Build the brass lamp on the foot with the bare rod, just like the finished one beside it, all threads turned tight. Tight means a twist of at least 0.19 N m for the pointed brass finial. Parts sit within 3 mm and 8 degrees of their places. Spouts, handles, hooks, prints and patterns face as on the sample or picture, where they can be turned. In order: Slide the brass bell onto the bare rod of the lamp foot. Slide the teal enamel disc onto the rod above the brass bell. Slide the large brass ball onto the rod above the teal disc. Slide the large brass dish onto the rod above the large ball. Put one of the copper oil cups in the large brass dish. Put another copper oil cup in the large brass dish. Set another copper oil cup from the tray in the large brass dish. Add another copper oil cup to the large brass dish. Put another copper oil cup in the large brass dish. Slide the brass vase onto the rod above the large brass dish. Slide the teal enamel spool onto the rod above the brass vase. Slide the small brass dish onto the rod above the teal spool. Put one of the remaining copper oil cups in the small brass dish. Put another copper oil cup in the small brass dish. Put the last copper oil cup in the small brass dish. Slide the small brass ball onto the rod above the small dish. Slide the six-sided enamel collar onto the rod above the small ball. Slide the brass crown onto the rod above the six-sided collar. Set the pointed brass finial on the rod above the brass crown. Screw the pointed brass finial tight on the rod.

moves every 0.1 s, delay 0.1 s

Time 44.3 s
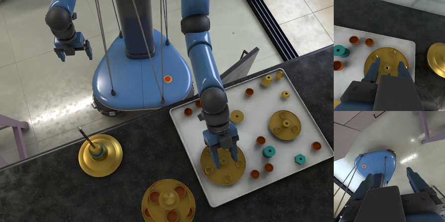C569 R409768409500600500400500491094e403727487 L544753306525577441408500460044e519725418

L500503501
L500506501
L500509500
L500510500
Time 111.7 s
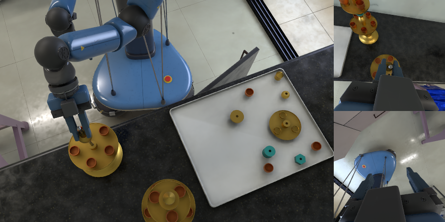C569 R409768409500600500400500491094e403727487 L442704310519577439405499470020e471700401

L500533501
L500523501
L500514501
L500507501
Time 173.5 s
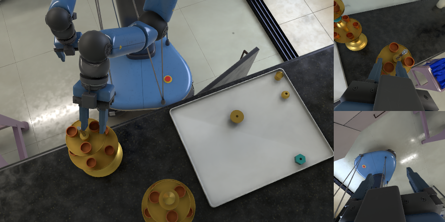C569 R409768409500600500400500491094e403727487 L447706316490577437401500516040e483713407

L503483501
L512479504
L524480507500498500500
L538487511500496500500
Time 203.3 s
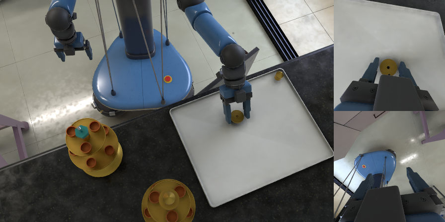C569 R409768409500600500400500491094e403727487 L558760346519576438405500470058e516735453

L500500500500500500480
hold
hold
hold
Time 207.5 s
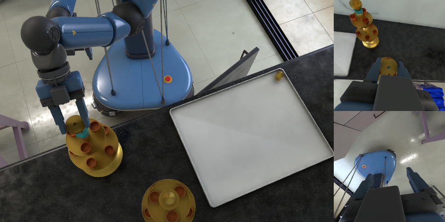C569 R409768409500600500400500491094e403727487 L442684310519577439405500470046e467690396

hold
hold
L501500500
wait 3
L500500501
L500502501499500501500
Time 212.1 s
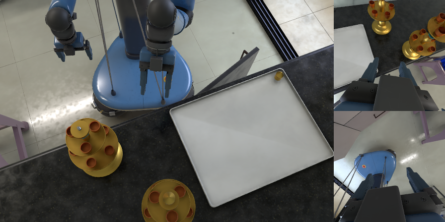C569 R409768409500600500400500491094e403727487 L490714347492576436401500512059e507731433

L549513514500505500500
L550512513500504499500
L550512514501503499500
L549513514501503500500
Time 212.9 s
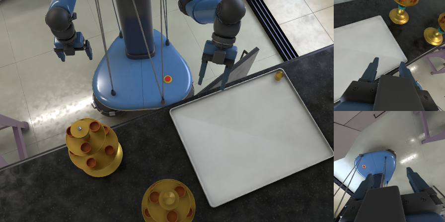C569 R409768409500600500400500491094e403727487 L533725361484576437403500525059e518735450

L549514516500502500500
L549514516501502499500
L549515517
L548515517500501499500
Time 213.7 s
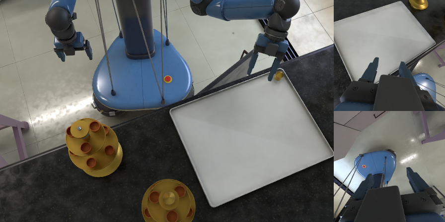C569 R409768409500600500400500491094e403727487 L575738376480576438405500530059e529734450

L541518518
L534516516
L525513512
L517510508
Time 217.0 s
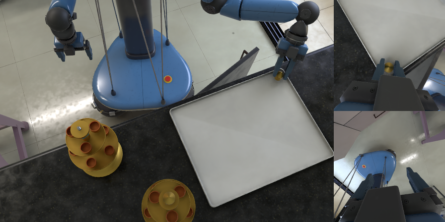C569 R409768409500600500400500491094e403727487 L598759387480576439405500531027e537732450

hold
hold
hold
L500500500500500500490
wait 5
R500498500 L500498500
R500495500e500495500 L500494500e500495500
R500489500e500488500 L500489500e500489500
R500484500e500482501 L500484500e500483500
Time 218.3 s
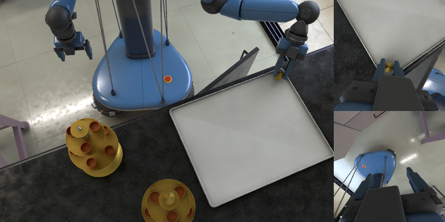C569 R409767409500600500400500491094e403726487 L598758387480576439405500531026e537731450

R500480500e500480500 L500479501e500480500
R500475500e500479499 L500474501e501479500
R500474500e500480499 L500473500e501479500
R500477500e500480500 L500477500e501479500
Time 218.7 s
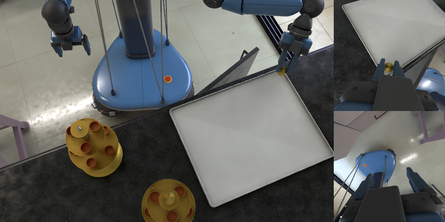C569 R409758409500600500400500491094e403718487 L598749387480576439405500531026e537723450

R499479500e500479500 L500479500e500479500
R499480500e500479500 L500480500e500479500
R500480500e500479500 L500479500e500479500
R500479500e500479500 L499478500e500479500
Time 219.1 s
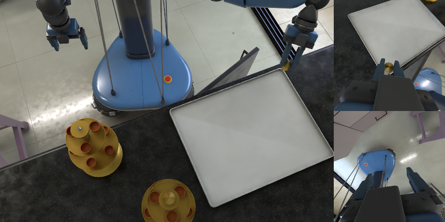C569 R409748409500600500400500491094e404709487 L598739387480576439405500531026e537713450

R500478500e500479500 L499478500e500479500
R500478500e500479500 L500479500e500479500
R500479500e500479500 L500479500e500479500
R500480501e500479501 L500479501e500479500
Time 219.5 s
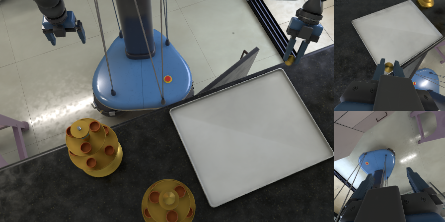C569 R409739409500600500400500491094e403700487 L598729387480576439405500531026e537704450

R500481501e500479501 L500480501e500480500
R500480500e500480500 L500479500e500480500
R500480500e500480500 L500479500e500480500
R500480500e500480500 L500479500e500480500
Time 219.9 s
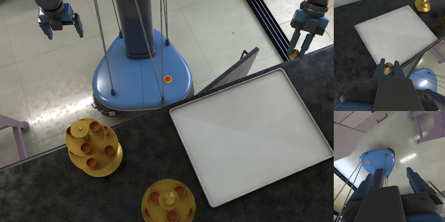C569 R409730410500600500400500491094e403691487 L598720387480576439405500531026e537695450

R499480500e500480500 L500479500e500480500
R499481500e500480500 L500481500e500480500
R500485500e500479502 L500486500e499480500
R500492500e500485502 L500492500e498486501
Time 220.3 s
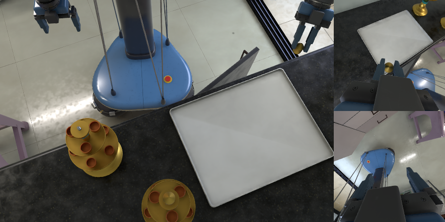C569 R409721409500600500400500491094e404682487 L598712387480576439405500531026e537686450

R500497500
hold
hold
L500498500
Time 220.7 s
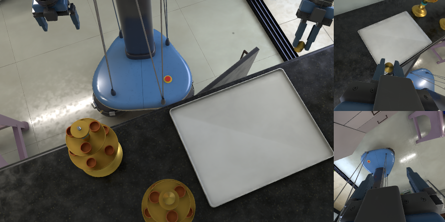C569 R409719409500600500400500491094e403678487 L598710387480576439405500531026e537683450

hold
L497498500
L491497497
L482496493
L471494487500501500500
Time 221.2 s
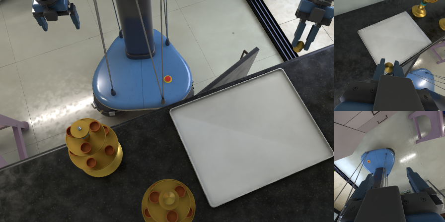C569 R409719409500600500400500491094e403678487 L596709386480576439405500531026e536683451

L463492483
L456491481500501500500
L452490479
L451489479499502500500
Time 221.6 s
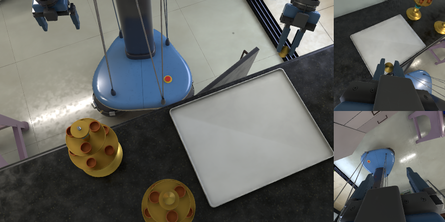C569 R409719409500600500400500491094e403678487 L581707379479577440405500532026e527685452

L452489479
L453490478500502501500
L452490478
L452489478
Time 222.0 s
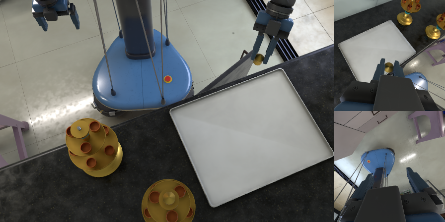C569 R409719409500600500400500491094e403678487 L560702369478577440406500535026e518686455

L452489478499501500500
L452489478499502500500
L452489478
L453488477500502501500
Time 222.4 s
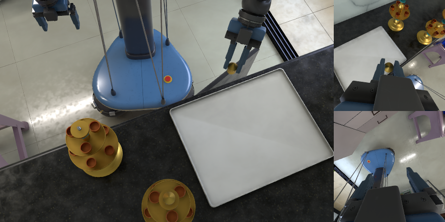C569 R409719409500600500400500491094e403678487 L539698359477577440407500536026e515686457

L453489477500502501500
L453489477
L452488477499502500500
L452488478
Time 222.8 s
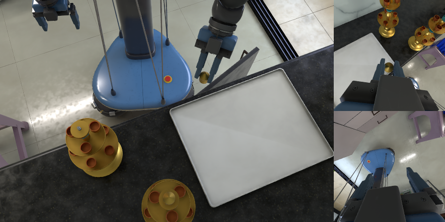C569 R409719409500600500400500491094e403678487 L518693349476577441407500538026e515686452

L453489478500502500500
L453489477
L452488477500501501500
L452488478500502501500
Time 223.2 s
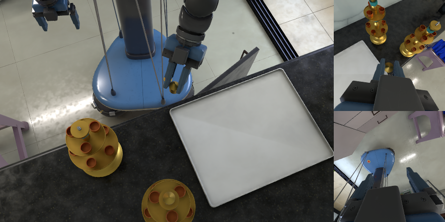C569 R409719409500600500400500491094e403678487 L497689339475577441408500540026e513685442

L452489479
L452490479
L452491478499501500500
L452491478499502500500
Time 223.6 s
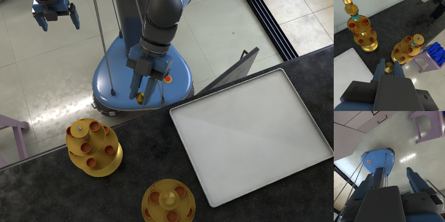C569 R409719409500600500400500491094e403678487 L476684328473577442409500541026e507681429

L452492479500502500500
L453494479
L455496479500501500500
L460499482
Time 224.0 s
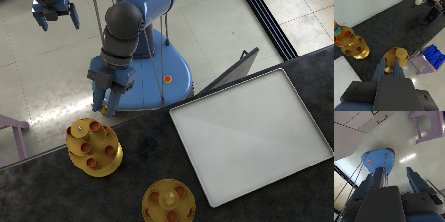C569 R409719409500600500400500491094e403678487 L455681318472577442410500543026e497675418

L468501486499501501500
L479503491
L489504495
L496502498500500500500
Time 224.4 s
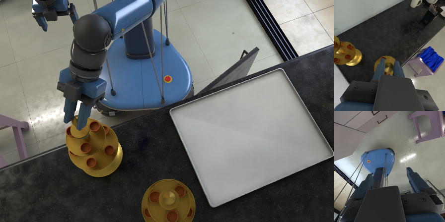C569 R408719409500600500400500491094e403678487 L440682312471576442410500544026e490669412

hold
hold
hold
hold
L501500499
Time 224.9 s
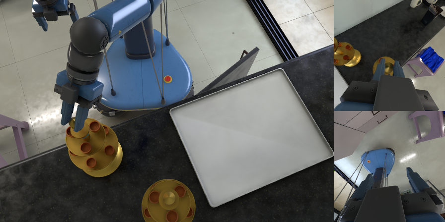C569 R409719409500600500400500491094e403678487 L439683311471576442410500544026e489669411

L502501497
L502502498
L501503499
L501504500
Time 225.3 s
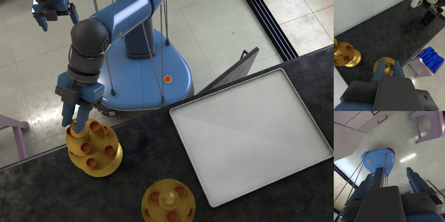C569 R409719409500600500400500491094e403678487 L440684310471576442410500544026e489668411

L500503501
L500504501
L500504500
L500503500
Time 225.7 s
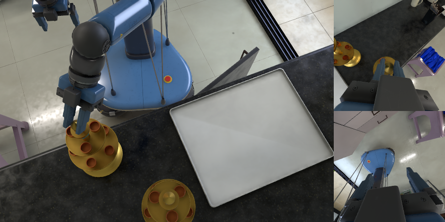C569 R409719409500600500400500491094e403678487 L440686310471576442410500544026e490669411

L500502500
L500502500
hold
hold
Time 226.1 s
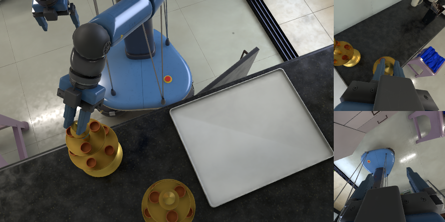C569 R409719409500600500400500491094e403678487 L440686310471576442410500544026e490669412

R500500500 L500501500500500500510
L500501500500500500508
hold
hold
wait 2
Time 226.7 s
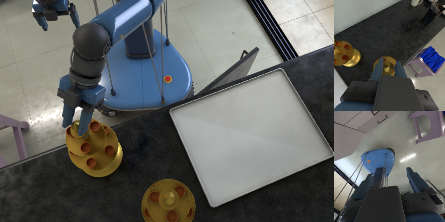C569 R409719410500600500400500491094e403678487 L440687310471576442410500544034e490669412

L500499500501500500500
L500500500503499499500
L501500500505497498500
L500502500508495496500
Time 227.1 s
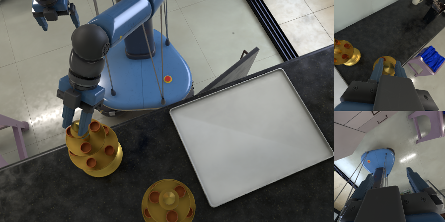C569 R409719410500600500400500491094e403678487 L440687310473578444410499543034e489668411

L500503500511494494500
L500503501514493494500
L501503501515492494500
L502502501515492494500
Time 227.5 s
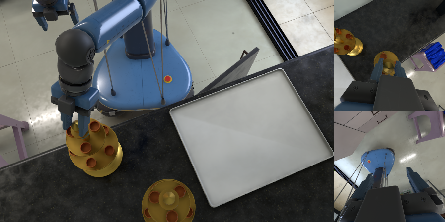C569 R409719409500600500400500491094e403678487 L440688310484589457406500534034e485662404

L502502502515492495500
L501502503515492496500
L501502503515493496500
L501502502515493496500
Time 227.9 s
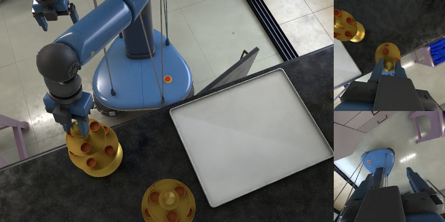C569 R409719409500600500400500491094e403678487 L441689311495597478403500522034e480651395

L501502502514493497500
L501501502512493498500
L500500503510492499500
L500499502505486500500
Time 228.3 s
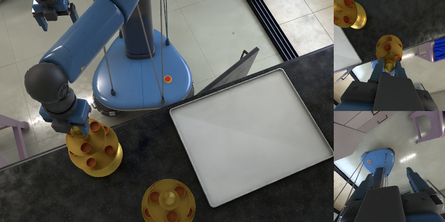C569 R409719409500600500400500491094e403678487 L441690312500600497401500512034e477635386

L501500501501476500500
L501500501500463500500
L500500501500453500500
L500500500500448500500
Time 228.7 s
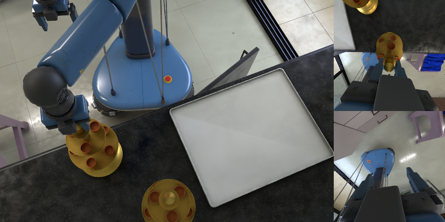C569 R409719410500600500400500491094e403678487 L441690312500600500405500468034e476631384

L500500500500447500500
L500499500500447500500
L500500500500447500500
L500500500500447500500
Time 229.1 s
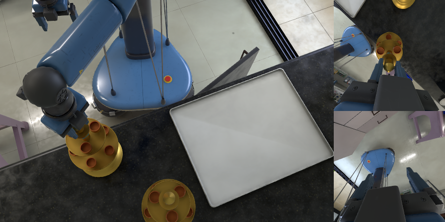C569 R409719409500600500400500491094e403678487 L441690312500600500457500410034e476631384

L500500500500447500500
L500499500500448500500
L500499500500448500500
L500500500500447500500
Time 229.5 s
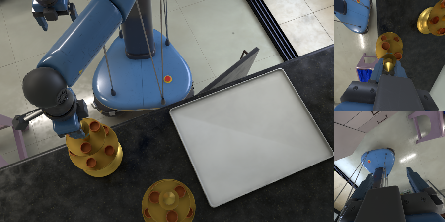C569 R409719409500600500400500491094e403678487 L441690312500600501534500406034e476630384

L500500500500453500500
L500500500499474500500
hold
L500500501
